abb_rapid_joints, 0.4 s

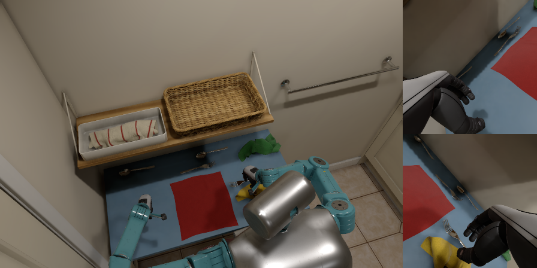R joints 72 24 -66 135 37 -114 78, 424 -60 129, -1 0 -100, 99 11 -1, 24, tips 15 27 125, 21 66 126, 4 66 125. L joints 34 108 -34 127 78 -38 32, 437 410 139, 0 0 -100, -99 12 0, 40, tips 15 -19 124, 21 -74 126, 4 -75 125. Torso joints 221. Base. Camera -168 330 1386, 59 -17 -79, -32 -95 -3
T_ROB_R: MoveAbsJ [72.4,23.7,-65.8,134.5,36.6,-114.3,78.0], vmax, fine, tool0;
T_ROB_R: g_MoveTo 24.1;
T_ROB_R: Set_thumb [15.1,27.2,124.5];
T_ROB_R: Set_index [21.2,66.4,125.6];
T_ROB_R: Set_middle [4.1,66.2,125.3];
T_ROB_L: MoveAbsJ [33.9,107.8,-34.0,126.6,77.7,-38.1,31.8], vmax, fine, tool0;
T_ROB_L: g_MoveTo 40.0;
T_ROB_L: Set_thumb [14.9,-19.3,124.5];
T_ROB_L: Set_index [20.9,-74.1,125.6];
T_ROB_L: Set_middle [4.1,-74.6,125.0];
Set_torso [220.7];
Set_base [0.0,0.0,0.0];

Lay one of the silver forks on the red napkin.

T_ROB_R: MoveAbsJ [75.6,23.8,-67.1,136.2,38.5,-115.2,80.9], vmax, fine, tool0;
T_ROB_R: Set_thumb [15.3,27.8,124.9];
T_ROB_R: Set_middle [4.0,66.1,125.3];
T_ROB_L: MoveAbsJ [35.8,110.5,-35.0,127.9,79.5,-36.6,31.6], vmax, fine, tool0;
T_ROB_L: Set_thumb [15.2,-19.5,124.8];
T_ROB_L: Set_middle [4.1,-74.6,124.9];
Set_torso [203.2];
Set_base [0.2,0.0,0.0];
